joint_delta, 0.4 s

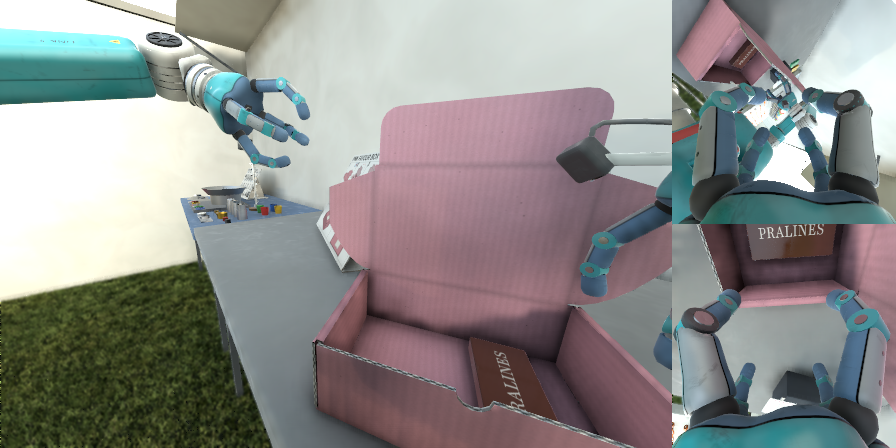R joints 71 62 -55 133 -87 98 -34, 336 -209 124, -1 0 -100, 48 -88 0, 106, tips 0 -60 123, 59 0 123, 0 60 123, -59 0 123. L joints 71 64 -50 94 -41 64 31, 483 136 265, -8 -88 -48, 99 -10 2, 52, tips 0 33 123, 33 0 123, 0 -33 123, -33 0 123. Torso joints 365. Base. Head 10 14. Camera 170 17 225, 95 17 -25, 18 -98 0

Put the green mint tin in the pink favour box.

R406712575514558456366501t500500500i501500500m500501500r499500500 L500500500500500500500501t500501500i500500500m500499500r500500500 B500500500
